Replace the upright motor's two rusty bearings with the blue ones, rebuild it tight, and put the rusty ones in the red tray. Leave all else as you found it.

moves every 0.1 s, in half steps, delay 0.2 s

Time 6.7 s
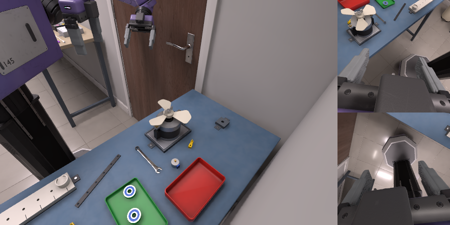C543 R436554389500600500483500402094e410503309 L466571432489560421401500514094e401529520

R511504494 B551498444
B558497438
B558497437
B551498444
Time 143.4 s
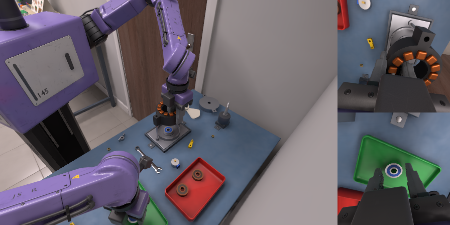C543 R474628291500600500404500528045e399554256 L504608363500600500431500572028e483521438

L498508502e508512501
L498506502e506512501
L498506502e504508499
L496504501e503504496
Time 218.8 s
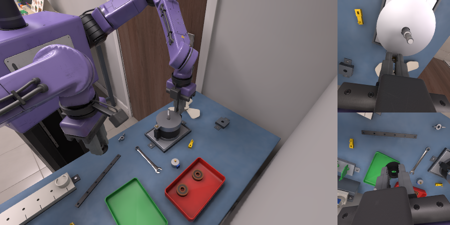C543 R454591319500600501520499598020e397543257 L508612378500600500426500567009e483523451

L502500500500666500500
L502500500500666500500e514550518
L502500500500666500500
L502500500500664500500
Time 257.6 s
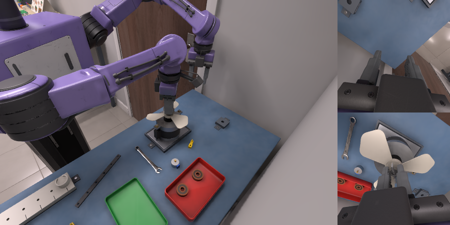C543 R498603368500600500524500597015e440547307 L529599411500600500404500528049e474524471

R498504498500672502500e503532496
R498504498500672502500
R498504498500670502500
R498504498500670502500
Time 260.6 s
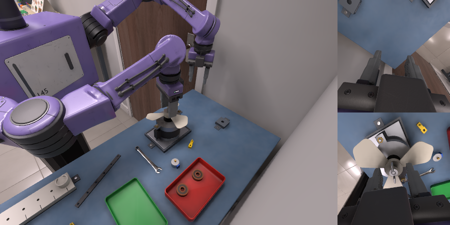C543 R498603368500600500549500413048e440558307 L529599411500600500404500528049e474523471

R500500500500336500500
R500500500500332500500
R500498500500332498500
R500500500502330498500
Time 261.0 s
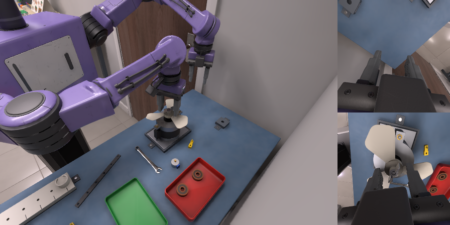C543 R498603368500600500595500470048e440554307 L529599411500600500404500528049e474523471

R500500500502330498500
R500500500500330500500
R500498500500330498500
R500498502500330500500
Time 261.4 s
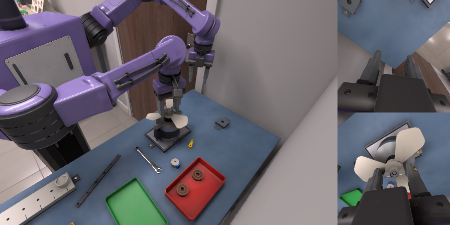C543 R498603368500600501585500552048e440551307 L529599411500600500404500528049e474523471

R500498500500330498500
R500500500500330500500
R500500500500330498500
R500500500500330500500
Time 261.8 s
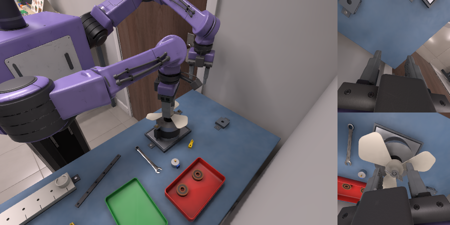C543 R498603368500600500516500599048e440547307 L529599411500600500404500528049e474523471

R500498500502330498500
R500498500502330500500
R500498500502330500500
R500500500500330498500
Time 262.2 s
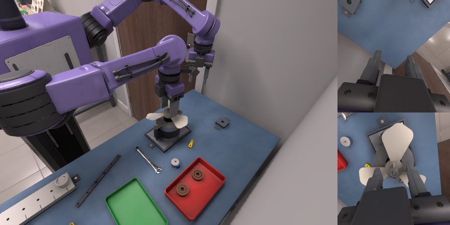C543 R498603368500600500436500576048e439544308 L529599411500600500404500528049e474523471

R500498500500330498500
R498500500500330498500
R498500500500330500500
R498500500500330500500
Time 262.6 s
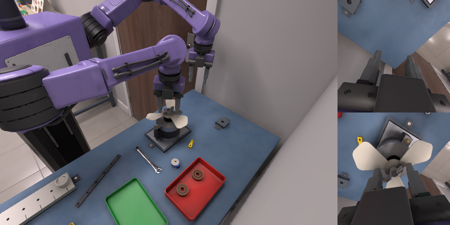C543 R498603368500600500400500501048e439542308 L529599411500600500404500528049e474523471

R500500500500330500500
R500500500500330500500
R500498500502330498500
R500498500502334500500
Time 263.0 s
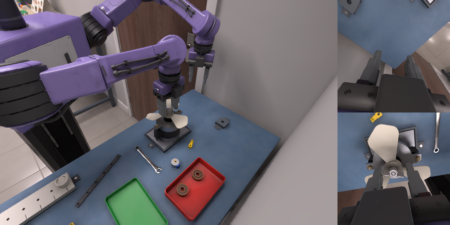C543 R498603368500600500434500425048e439540309 L529599411500600500404500528049e474523471

R500498498500370500500
R500500498500416500500
R500500500
hold
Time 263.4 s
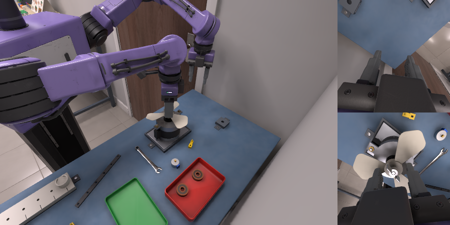C543 R498603368500600500507500400048e438539309 L529599411500600500404500528049e474523471

hold
hold
hold
R500500500500500500460
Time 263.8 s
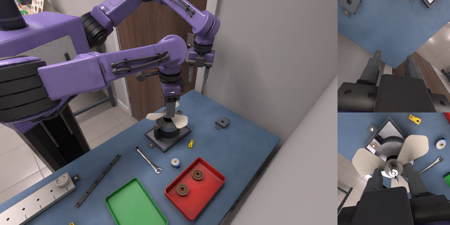C543 R498603368500600500518500402048e438539309 L529599411500600500404500528049e474523471

R500500500500500500460
R500500500500500500460
hold
R498500500500504500500
R498502500500538500500
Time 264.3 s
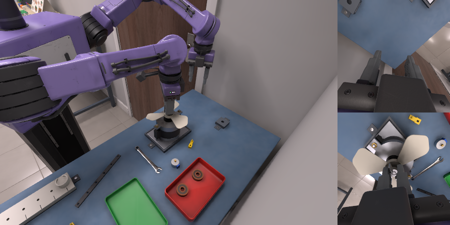C543 R498603368500600500518500402015e438539310 L529599411500600500404500528049e474523471

R500504500500586500500
R500506500500628500500
R500506500500654500500
R500506500500664500500
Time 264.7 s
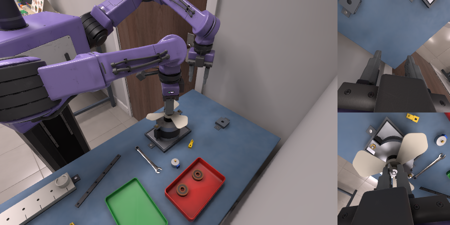C543 R498603368500600500505500400014e438539309 L529599411500600500404500528049e474523471

R500506500500668502500
R500506500500670502500
R500506498500672502500
R500506498500672502500e503520494
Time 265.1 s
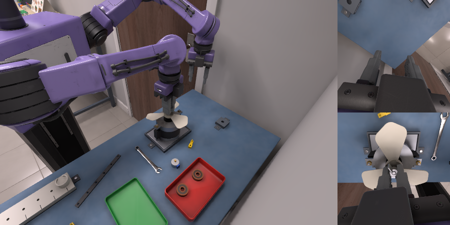C543 R498603369500600500433500426014e439540309 L528599411500600500404500528049e474523471

R500506498500672502500
R498506498500670502500
R498506498500670502500
R498506498500670502500
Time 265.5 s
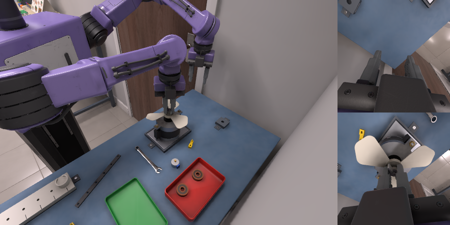C543 R498603369500600500400500503014e439542309 L528599411500600500404500528049e474524471

R498506500500672502500
R498506500500672502500
R498506500500672502500
R498506500500672502500
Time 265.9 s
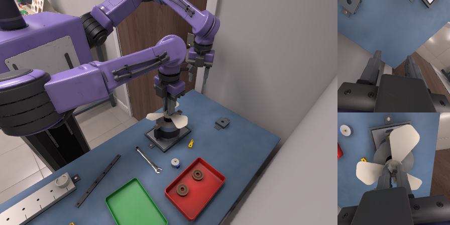C543 R498603368501600500436500577014e439544308 L529599411500600500404500528049e474524471

R498506500500670502500
R498506500502670502500
R498506500502670502500
R498506500502672502500e503530496
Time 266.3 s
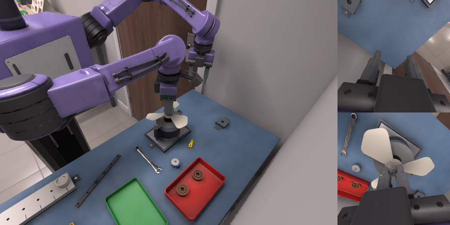C543 R498603368501600500517500598014e440546307 L529599411500600500404500528049e474524471

R498506500502672502500
R500506500502672502500
R500506500502672502500
R500506500502670502500
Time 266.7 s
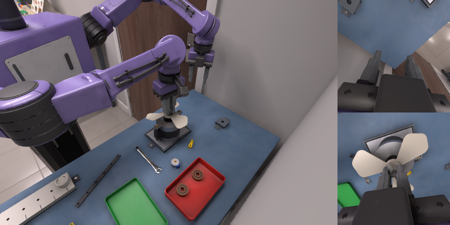C543 R498603368501600500586499551014e440549307 L529599411500600500404500528049e474524471

R500506500500670502500
R500506500500670502500
R500506500500668502500
R500506500502634500500
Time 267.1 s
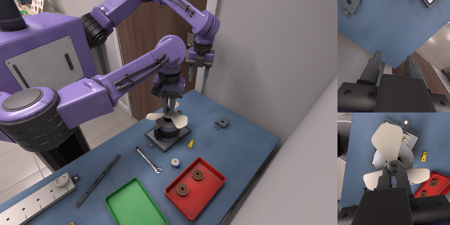C543 R498603368500600500595500468014e440553307 L529599411500600500404500528049e474524471

R500506500502586500500
hold
hold
hold
